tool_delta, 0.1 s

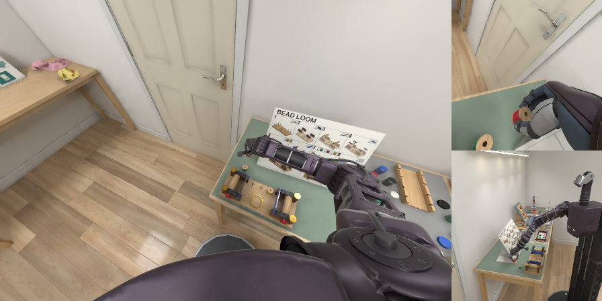R 111 608 415, 0 100 1, -8 -1 100, 18, tips 13 23 104, 21 54 105, 5 54 106, -9 36 47, -18 35 43. Base. Head -8 55. Camera 698, 0 82 57, 100 0 0

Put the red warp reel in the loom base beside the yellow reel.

R487443501501500499485t501512497i499494498m500494498r500500500l500500500 B500500500 E499500
